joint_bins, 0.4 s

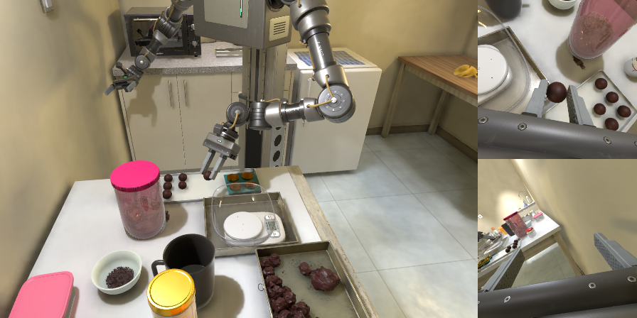R joints -33 52 -3 68 -1 65 -128, 317 -545 155, 82 57 -7, 54 -81 -23, 110. L joints 23 44 -76 114 28 -67 -123, 475 245 128, 68 3 -73, 5 -100 1, 31. Torso joints 891. Base. Camera 1024 855 711, -63 -55 -54, -66 75 1

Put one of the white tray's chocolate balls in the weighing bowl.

128 128 128 127 128 128 128 255 111 142 168 111 90 129 178 68 128 128 128 128
